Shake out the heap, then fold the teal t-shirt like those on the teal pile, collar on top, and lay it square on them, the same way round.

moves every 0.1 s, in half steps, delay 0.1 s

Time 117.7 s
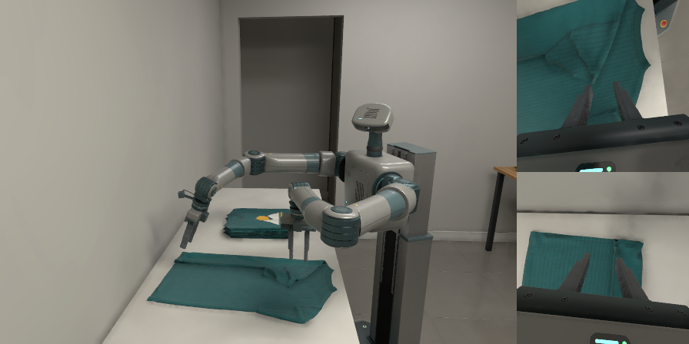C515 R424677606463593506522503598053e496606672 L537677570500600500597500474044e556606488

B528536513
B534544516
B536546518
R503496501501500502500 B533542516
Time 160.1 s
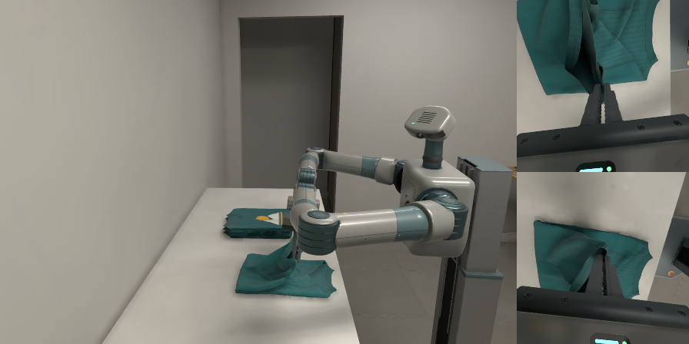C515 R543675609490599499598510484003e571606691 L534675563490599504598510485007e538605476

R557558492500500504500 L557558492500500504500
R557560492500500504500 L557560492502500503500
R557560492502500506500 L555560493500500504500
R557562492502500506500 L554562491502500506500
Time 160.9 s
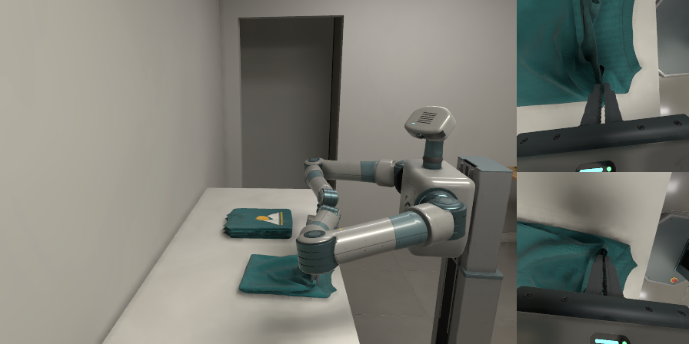C515 R560696606484599500597516484003e571620690 L552695560485599505598516485007e538619476

R521522496 L522524498501500502500
R511510498
hold
hold
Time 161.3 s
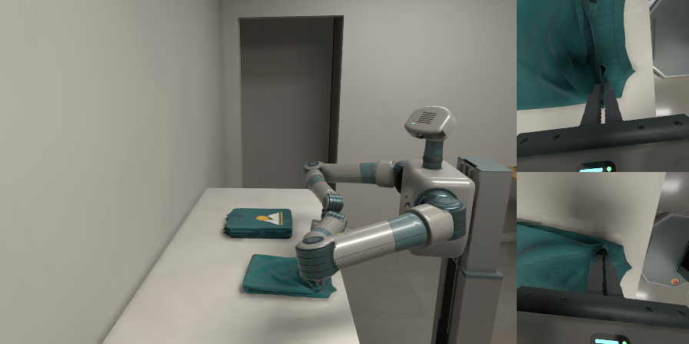C515 R563700605483599500597517484003e571625689 L555700560483598505597517485007e538624477

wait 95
R504500500499500498500 L506500498499500498500
R507502500500500496500 L511502498500500496500
R509504499499500491500 L517504496499500491500
R513504499498500489500 L520504494497500488500e500496493
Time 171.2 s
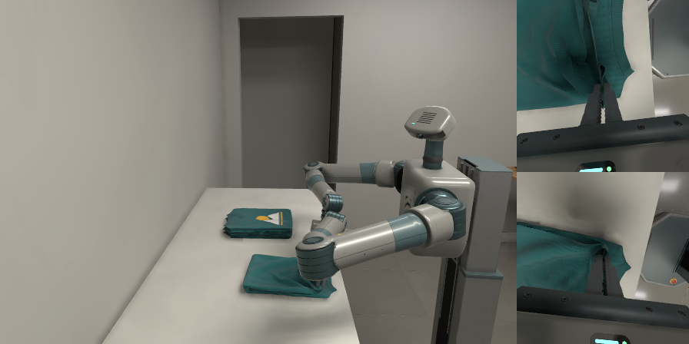C515 R564700606484599500598515484003e571625690 L556700559485599505598516485007e538624477

R511504498498500489500 L520504494497500488500
R513504499498500489515 L518502495498500489511
R515502497499500491500 L519502497499500491500
R519502497498500489521 L521502496498500489521
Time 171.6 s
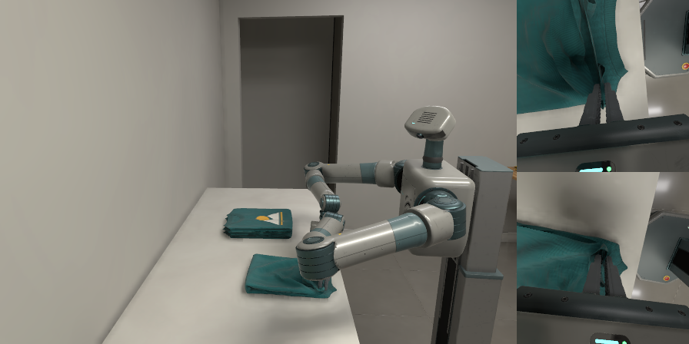C515 R565701605490600499598509484018e572625690 L559701559491600504598509485018e538624476

R524500496498500489500 L524500496498500489500
R526500495498500489500e500498500 L526500495500500488500
R530498495498500489500 L531496497498500489500
R533494495499500491500 L534494494499500491500
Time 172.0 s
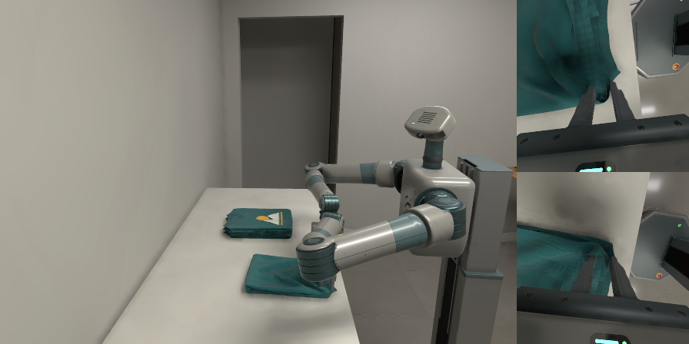C515 R570701605497600498599503484030e572626690 L563701558498600503599502485030e539624476

R534486494499500491500 L536488493499500491500
R533478495499500491500 L533480495499500491500
R524470496 L522470498
R511462498500500496500 L509460499
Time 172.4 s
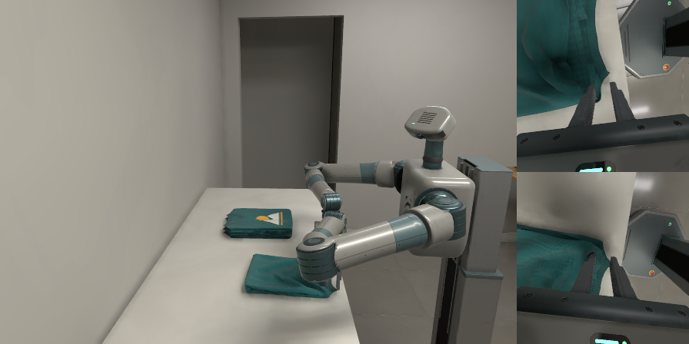C515 R574698604502600497599498484030e571624690 L568699557503600502599498485030e538623476

R498450501 L498448501
R489436502499500498514 L488436500499500498513
R479430504500500500500 L478430502500500500500
R470430505501500502521 L467430505499500503512
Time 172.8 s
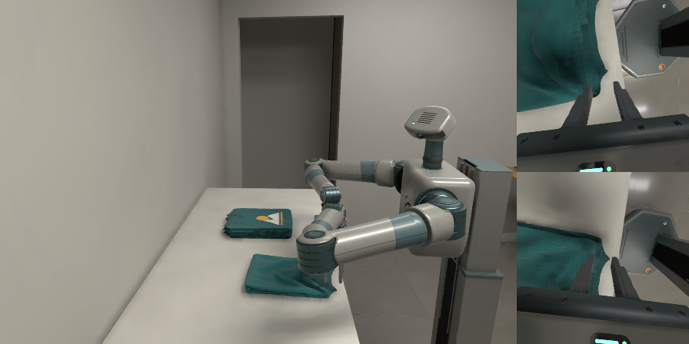C515 R574691604503600497599497484044e571620690 L567691557504600502599497485043e538619476

R459436507500500504500e502446506 L457436507500500504500
R452444507500500504505 L449444509500500504505
R455456508500500504500 L452456507500500504500
R463468505 L461468506e502472499
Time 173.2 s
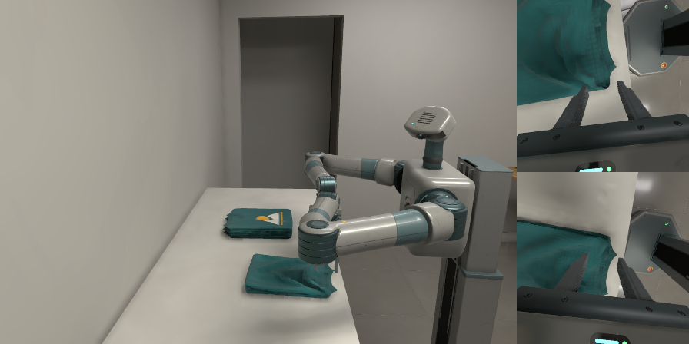C515 R566680605501600497599499484060e572610692 L559680559501600502599499485060e538610475

R478480502 L478482502
L489490502
hold
hold
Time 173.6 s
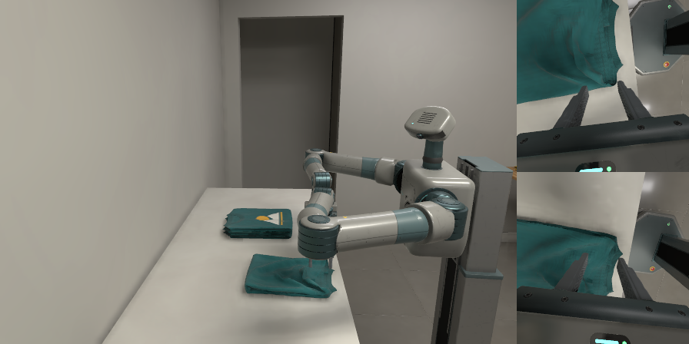C515 R563678606500600497599499484060e572609692 L556678559501600502599500485060e538607475

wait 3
R502500499 L503500501
hold
hold
L500510504500500500496
L501520509500500500489
L499536517
L500546522500500500492
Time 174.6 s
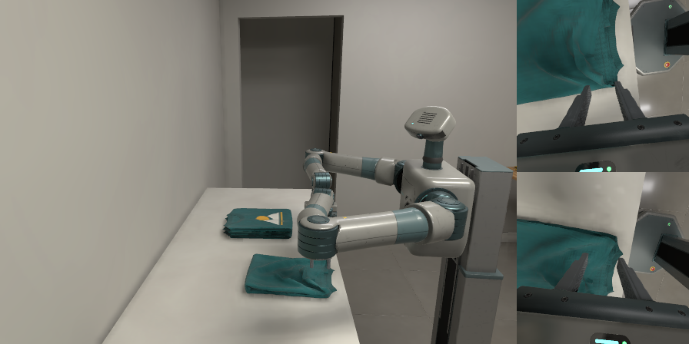C515 R563678606500600497599499484060e572609691 L555679560501600502599500485049e538608475

L498554523
L500558519501500502495
L500560514
L501560509
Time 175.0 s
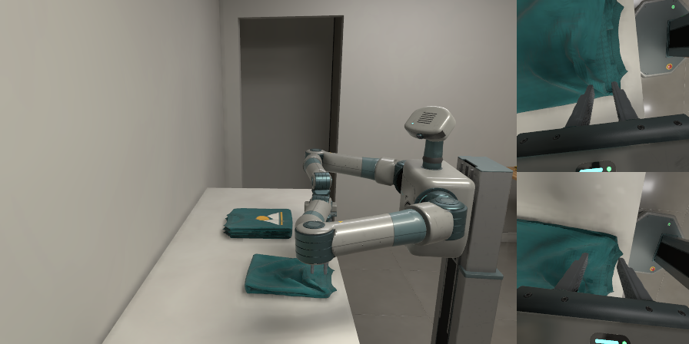C515 R563678606500600497599499484060e572609691 L555688563501600502599499485036e537614479

L500562504
L503560501
L502550499
L502538499
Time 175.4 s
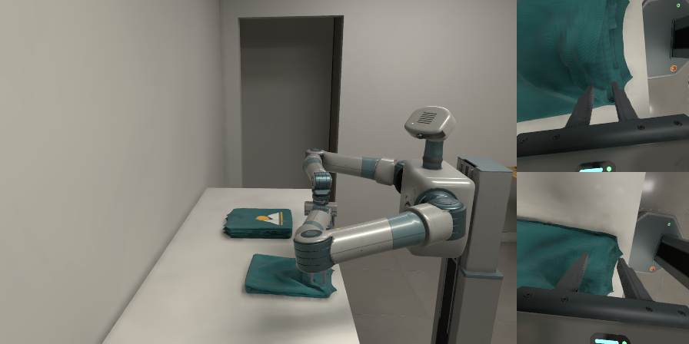C515 R563678606500600497599499484060e572609691 L555698564500600503599500485036e537621480

L502522499
hold
hold
L501500502
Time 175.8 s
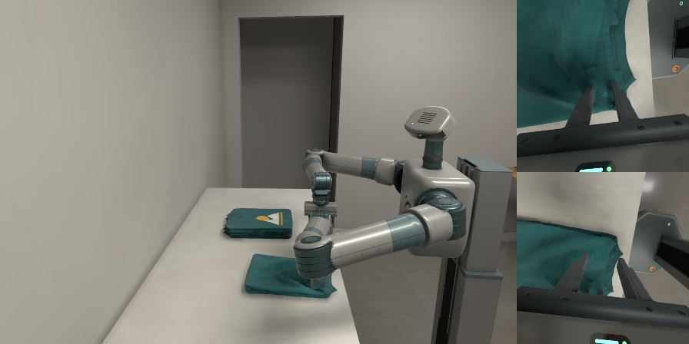C515 R563678606500600497599499484060e572609691 L555703564500600503599500485036e537625480

hold
hold
hold
L502498499
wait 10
L503498501500500500490
hold
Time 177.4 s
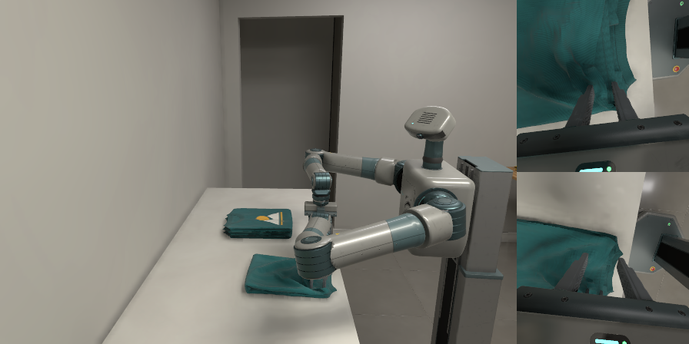C515 R563678606500600497599499484060e572609691 L555703564500600503599500485035e537625480

hold
hold
L502498499500500500490
L503500498500500500490
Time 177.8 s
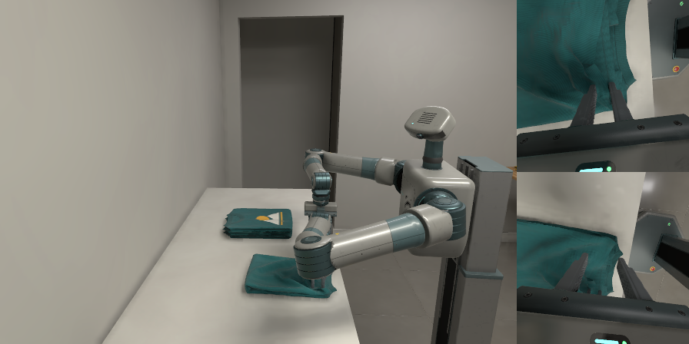C515 R563678606500600497599499484060e572609691 L555703564500600503599500485017e537625480

hold
L504500500
hold
L503498501500500500492
hold
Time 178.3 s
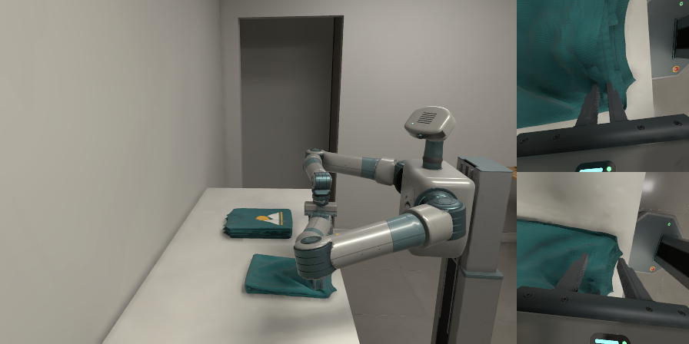C515 R563678606500600497599499484060e572609691 L555703564500600503599500485007e537625480

hold
hold
L504498500500500500495
hold
hold
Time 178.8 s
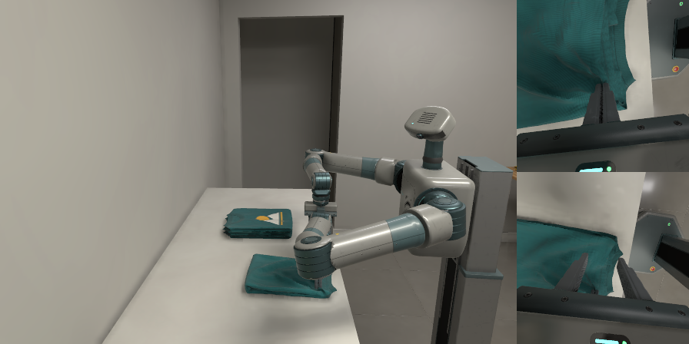C515 R563678606500600497599499484060e572609691 L555703564500600503599500485003e537625480

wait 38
R503500501501500502500
R504500500 L505494497
R506502498 L508490495
R509504499499500503500 L515488490
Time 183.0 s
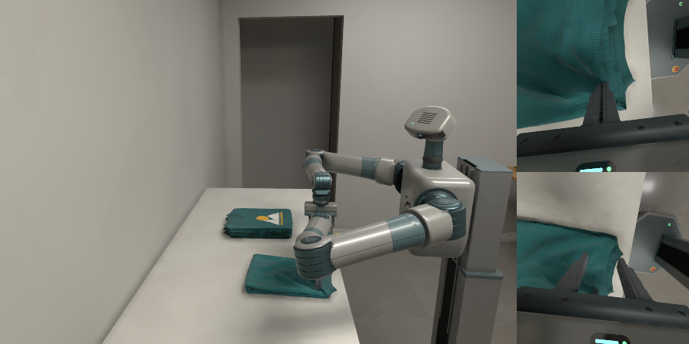C515 R563678606500600497599500484060e571609691 L556703564500600503599500485003e537625480

R509506499499500503503 L520492490
R512508500500500504500 L521496489
R512508500 L518500491500500500514
R512508500500500504500 L519502493
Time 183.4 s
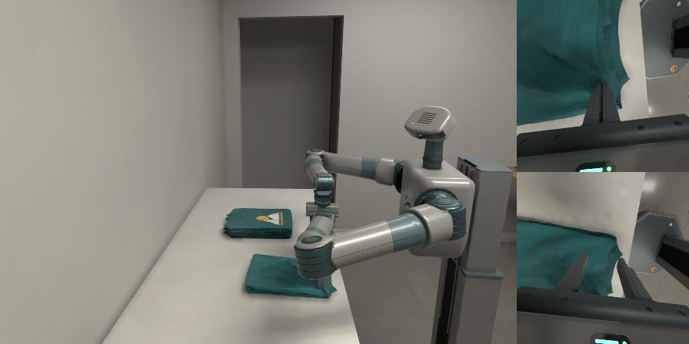C515 R564679606498600497599501484060e572609691 L558702563500600503599500485003e538625479

R512508500500500504504 L520502494500500500526
R512508500 L524500496
R512508500500500504500 L528498496
R512508500 L533496495
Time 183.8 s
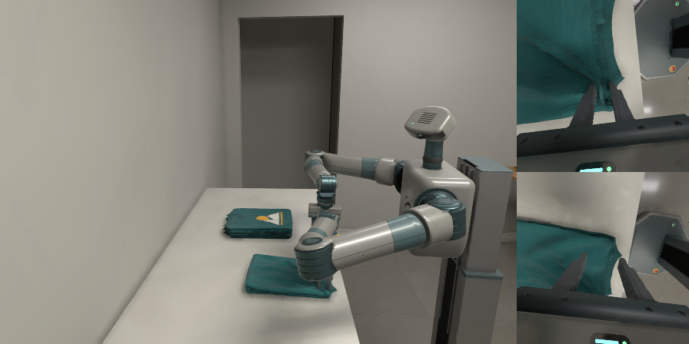C515 R566681606496600498599504484064e571610691 L561702562500600503599500485029e538625479

R512508500500500504500 L535494492500500500506
R512508500 L534484490e499492503
R512508500500500504503 L530476490500500500507e498484501
R511506498 L516470492499500503500e496476498
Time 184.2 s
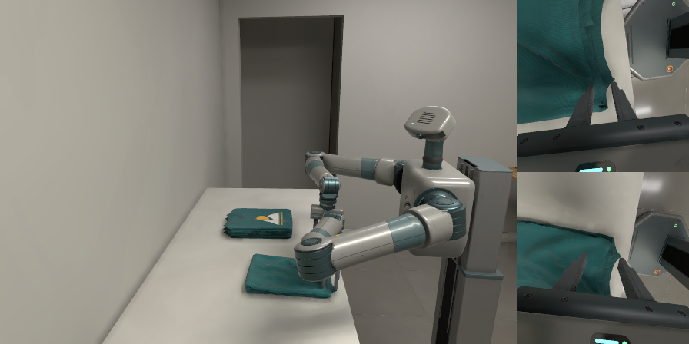C515 R567682606494600498599506484064e571611691 L566701561500600503599500485035e538626480

R511506498500500504500 L504468495500500504512
R512506500 L492460495500500507500
R512508500502500503500 L484452494501500509511
R510508501502500503500 L481446493502500511500
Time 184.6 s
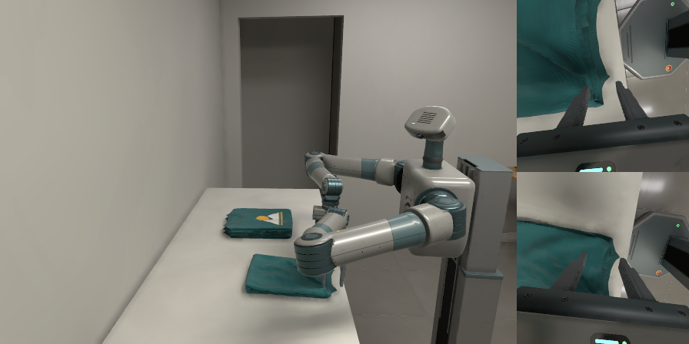C515 R569684605492600498598508484067e571612691 L567696559498600503599502485054e537622480

R512508500500500504503 L481448493502500511506
R509506499 L484454494502500511500
R509504499 L488464496
R504502500501500502500 L493478497
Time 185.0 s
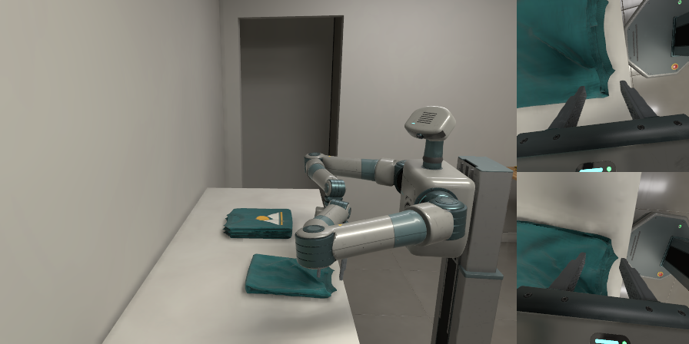C515 R570685605490599499598510484070e571614690 L564688558492600504599508485071e537615478

L499490498499500503500
hold
L502498499
hold
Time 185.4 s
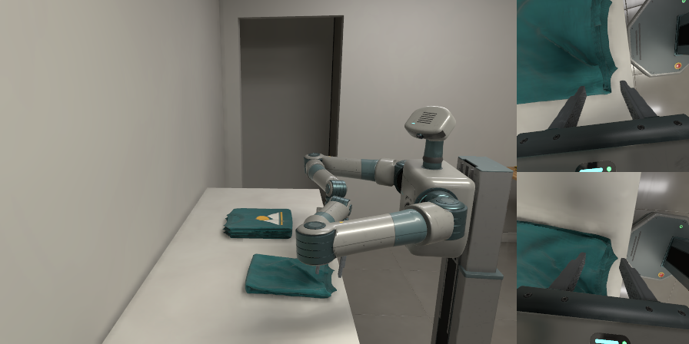C515 R570686605489599499598511484070e570614690 L563686558490599504598510485071e537613478

hold
R503508501500500500497 L502506499500500500497
R504516502 L501516497500500500495
R505530504501500502500 L501530494
R506538506501500502495 L500540493499500503496
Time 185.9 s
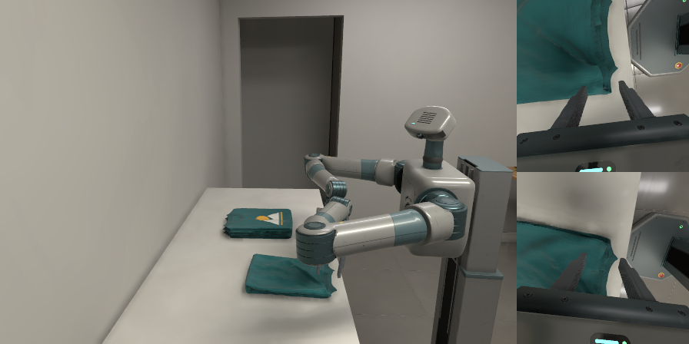C515 R570687606489599499598510484067e570615690 L563687558490599504598511485066e537614478

R508546505 L502546492
R505548504501500502500 L501548494
R504548502500500504500 L502548496499500503500
R503548501e504534500 L501548497
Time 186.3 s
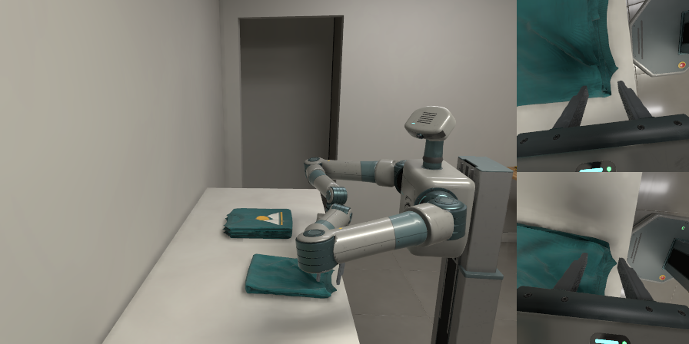C515 R571694606489599500598511485062e571620690 L563694557489599504598511485062e538619477

R503548501 L502548499499500503500
R503546501500500500497 L502546499
R503540501 L503540501
R503530501 L502530499
